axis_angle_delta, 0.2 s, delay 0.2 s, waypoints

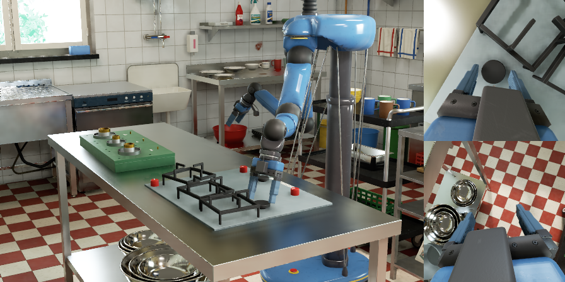R 396 -368 35, 51 -25 -82, -43 -90 0, 94. L 226 907 41, 18 30 -94, 86 -51 0, 69. Base. Camera 202 2724 650, 10 -97 -23, -100 -10 -1

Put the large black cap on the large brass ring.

right position: 0.0 0.0 0.0; rotation: 0.35 0.93 -0.06 0.2
left position: 0.0 0.1 -1.4
base: 0.0 0.0 0.0
